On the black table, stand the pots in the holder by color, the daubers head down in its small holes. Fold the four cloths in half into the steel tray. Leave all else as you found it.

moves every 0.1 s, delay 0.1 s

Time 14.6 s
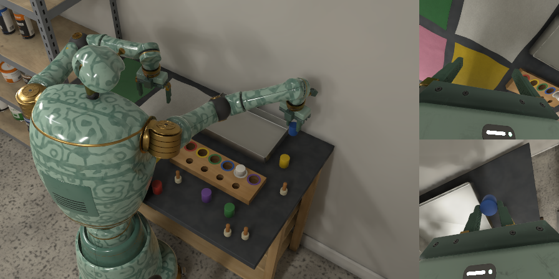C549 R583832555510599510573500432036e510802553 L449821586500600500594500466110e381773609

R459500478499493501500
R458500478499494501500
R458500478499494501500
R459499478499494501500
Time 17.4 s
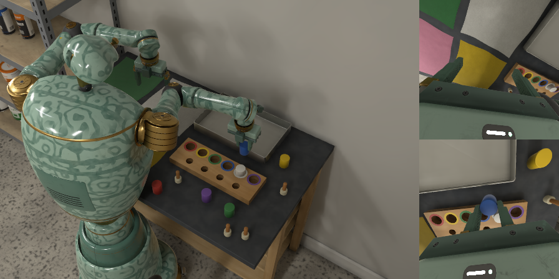C549 R536832531506599511588500452036e471793560 L449806586500600500594500465110e379758604

R499500500500500500500e492499485 L500477499e498477494
Re493498485 L500477499e498477494
Re493497484 L500477500e498477494
Re493497483 L500478500e498478495
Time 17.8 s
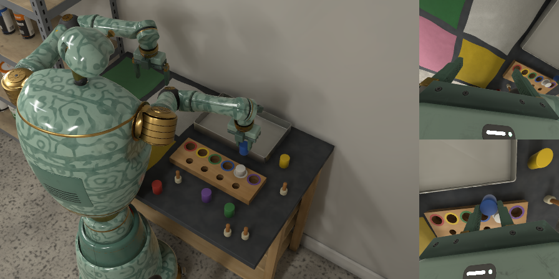C549 R536832531506599510588500452036e468793554 L449796586500600500594500466110e379749602

Re493496483 L500479500e498478495
Re493495484 L500480499e499479495
R499499500e494494485 L500482499e499480495
Re495493486 L500484500e499482496
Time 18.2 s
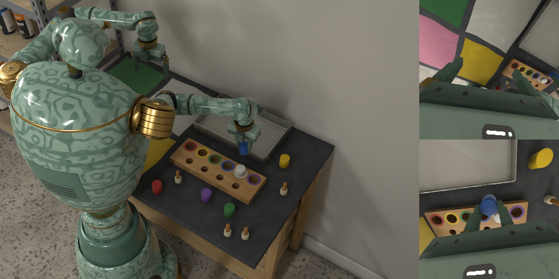C549 R536832531506599510588499452036e465791547 L449787586500600500594500466110e378739600

Re496493488 L499486500e499485497
Re497494491 L499488500e499488498
Re498496494 L500491500e499491498
L500494500e499494499
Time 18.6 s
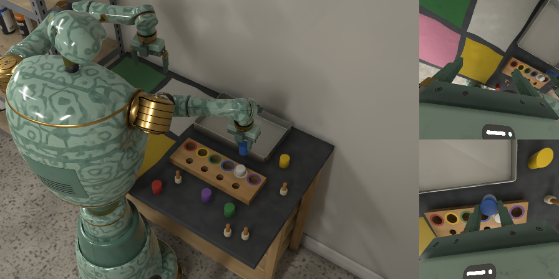C549 R536832531507599510588499452036e463789542 L449782586500600500594500466110e378733598

L500496499
hold
hold
hold
Re501492505
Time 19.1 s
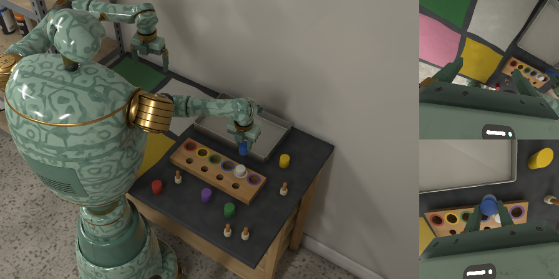C549 R536832531507599510588499452036e462788542 L449781586500600500594500466110e378731598

R500498499e503477516
Re505465524
R500498500e508459526
Re510457524
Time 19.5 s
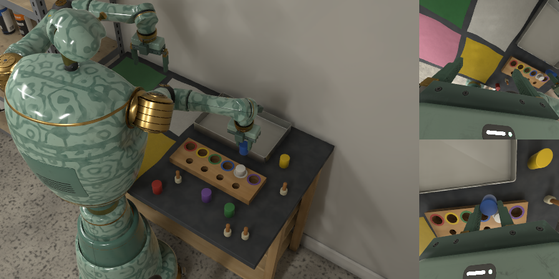C549 R536832531506599511588500452036e463780547 L449781586500600500594500465110e378731598

R501498499e513456521
Re515455517
Re518454514
Re520454510
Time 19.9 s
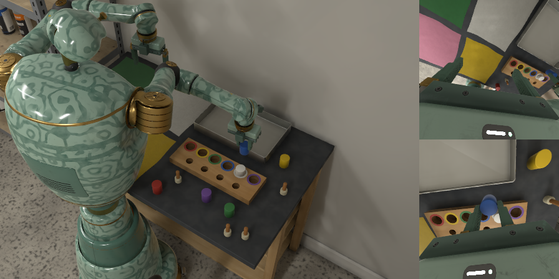C549 R536832531506599511588500452036e468762556 L449781586500600500594500465110e378731598

R500499499e523454506 L499500500
R501498499e526454502
Re526456499
R497499498e520466497
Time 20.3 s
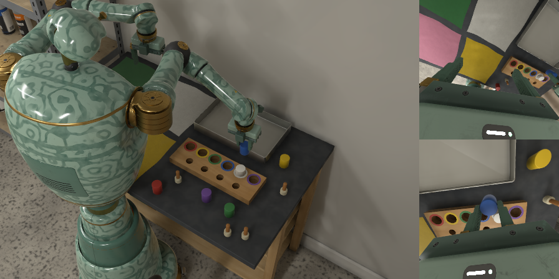C549 R536832531506599511588500452036e478743559 L449781586500600500594500465110e378731598

R491499495500498500500e506482499
R484499491500496500500e496494501
R479500489500495500500
R476501487500494501500
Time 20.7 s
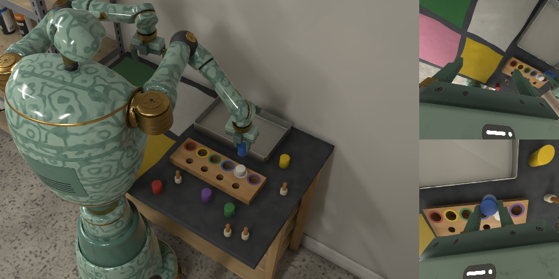C549 R532832529506599511589500455036e482735558 L449781586500600500594500465110e378731598

R473503485500493501500
R477506486501494500500
R484511491501496500500
R491514495
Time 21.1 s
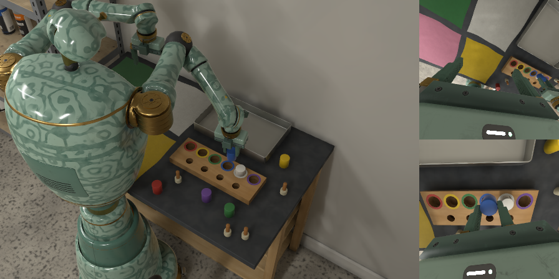C549 R522833524504599512593500463036e478737559 L449781586500600500594500465110e378731598

R496513498
R499508499
hold
hold
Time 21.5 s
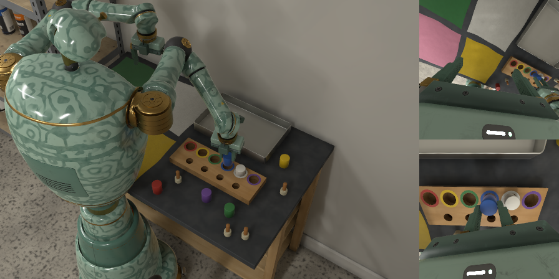C549 R520838523504599512593501464036e477742559 L449781586500600500594500465110e378731598

hold
R500500500
R500502499
R499503498
R499503498
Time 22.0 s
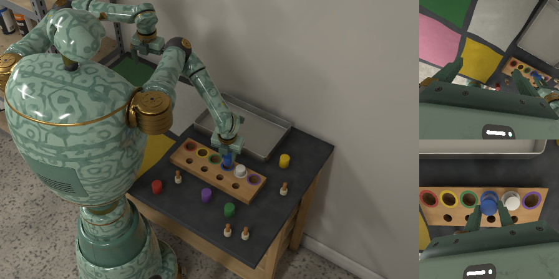C549 R520839522504599512593501464036e477742559 L449781586500600500594500465110e378731598

R499503499
R499504500
R499505500
R500505500
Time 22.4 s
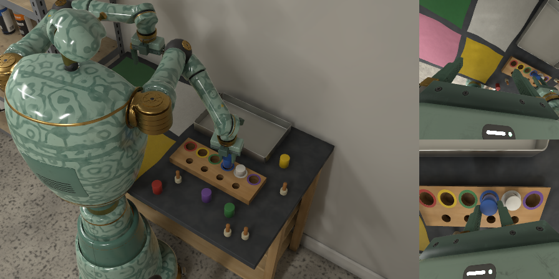C549 R520841522504599512593501464036e477744559 L449781586500600500594500465110e378731598

R500505499
R500505499
R499505500
R499505500
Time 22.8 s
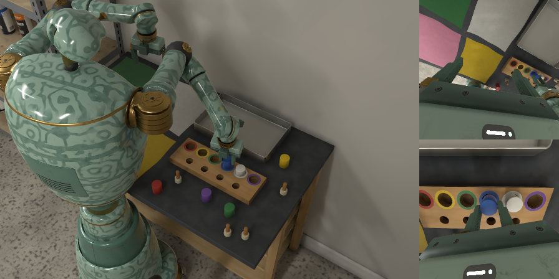C549 R520843522504599512593501464036e477746558 L449781586500600500594500465110e378731598

R500505500
R500505499e503502499
R500505499
R500504500
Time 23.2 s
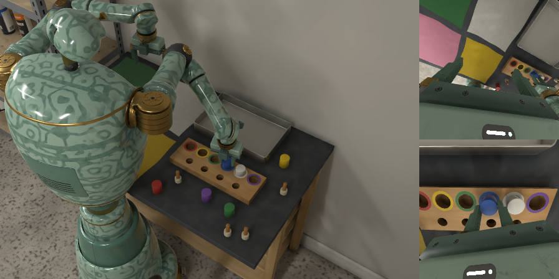C549 R520845522504599512593501464036e478748558 L449781586500600500594500465110e378731598

R500504500
R500505500
R500499500
hold
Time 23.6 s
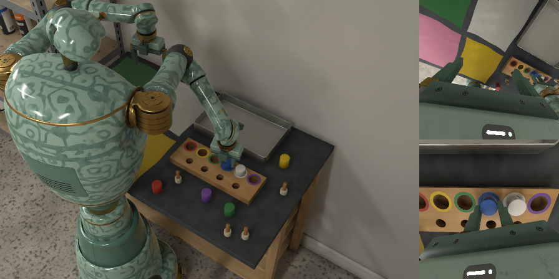C549 R520847522504599512593501464036e478748558 L449781586500600500594500465110e378731598

R500500500
hold
hold
hold
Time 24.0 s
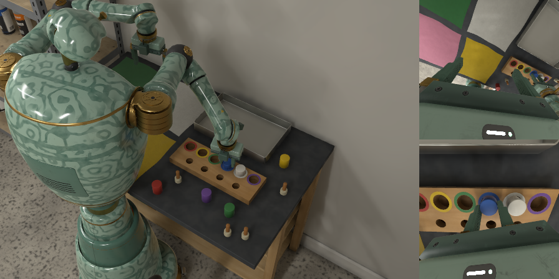C549 R520847522504599512593500464036e478748558 L449781586500600500594500465110e378731598

R500500499500500500510
R500500499500500500509
R500499499
R500495500
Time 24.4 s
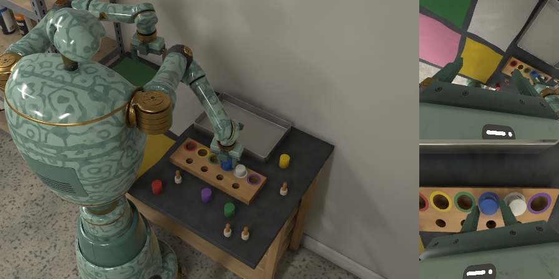C549 R520847522504599512593501464044e478749558 L449781586500600500594500465110e378731598

R500489500
R500484500
R499480499
R499479500
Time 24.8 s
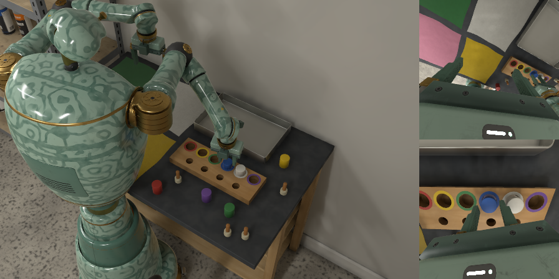C549 R520843522504599512593500464045e477746558 L449781586500600500594500465110e378731598

R500481499
R500487499
hold
R500499500
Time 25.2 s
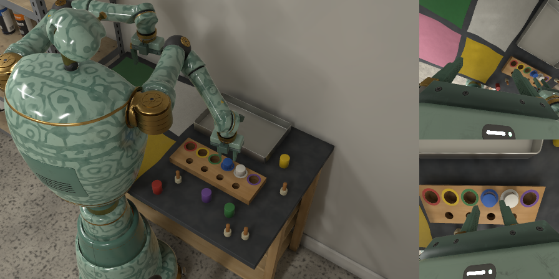C549 R520836522504599512593500464045e477740559 L449781586500600500594500465110e378731598

hold
hold
hold
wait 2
R508500501499500500500
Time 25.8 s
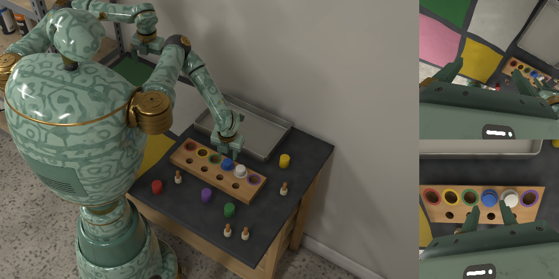C549 R520835522504599512593501464045e477739559 L449781586500600500594500465110e378731598

R517499502499501501504e514496498
R527499502498502501500e521495496
R533499503498503501503
R539499504497504501500
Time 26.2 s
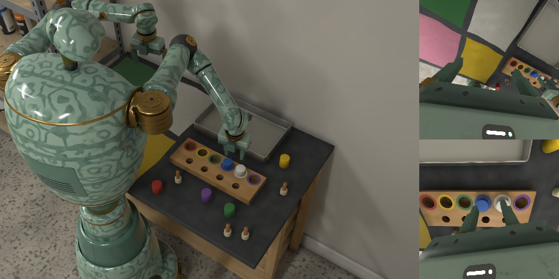C549 R528835523503599510593501462052e482738558 L449781586500600500594500465110e378731598

R543498504497505501503
R546498505497505501500
R546498505497504500504
R546498505497504500500
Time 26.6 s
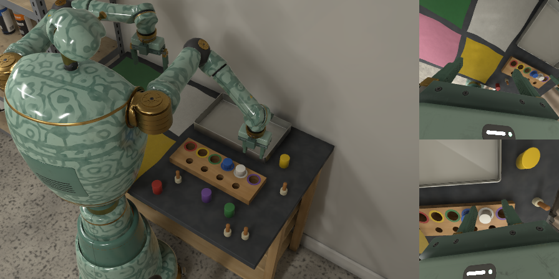C549 R546835525501600506590501456059e493740554 L449781586500600500594500465110e378731598

R545498505497504501503e526508487
R544499505497504501500e527509485
R541501505497504500500
R532506505498503500500
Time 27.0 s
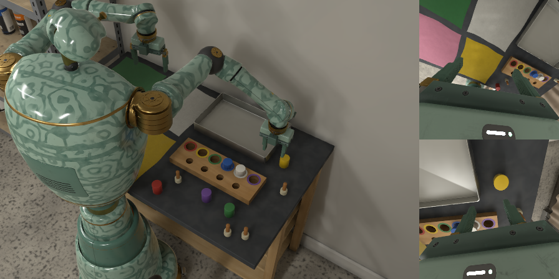C549 R565835527500600501587501451062e504743549 L449781586500600500594500465110e378731598

R522512505
R513514505
R507513504
R503508502
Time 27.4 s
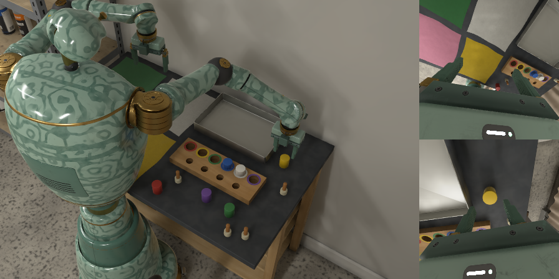C549 R574840529499600499586500450062e511750543 L449781586500600500594500465110e378731598

hold
hold
hold
R499502500500501500500
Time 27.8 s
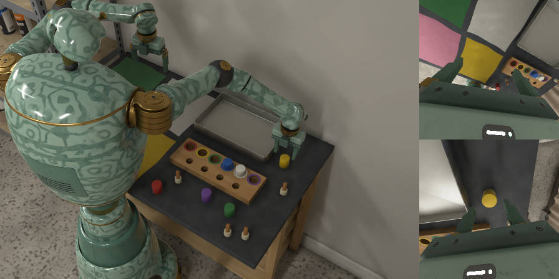C549 R574841529500600500586500450062e511752542 L449781586500600500594500465110e378731598

R499506500500501500494
R499510499
R500511499
R500511499
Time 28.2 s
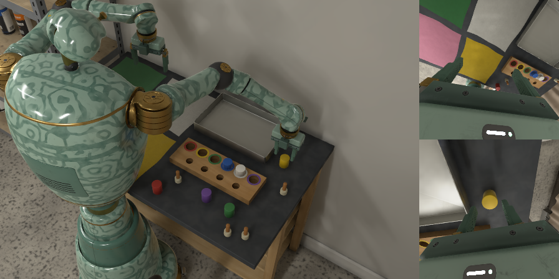C549 R574844529500600500586500449056e511754542 L449781586500600500594500465110e378731598

R500510499
R500508500
R500505499
R499502499
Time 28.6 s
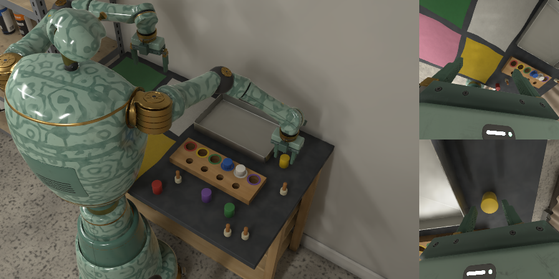C549 R574848529500600500586500449056e512757540 L449781586500600500594500465110e378731598

hold
hold
R500500500501500500472
hold
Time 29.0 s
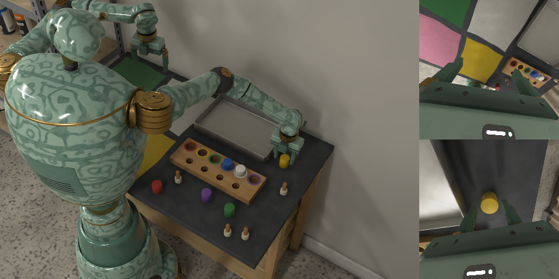C549 R574848528500600500586500449051e512758540 L449781586500600500594500465110e378731598

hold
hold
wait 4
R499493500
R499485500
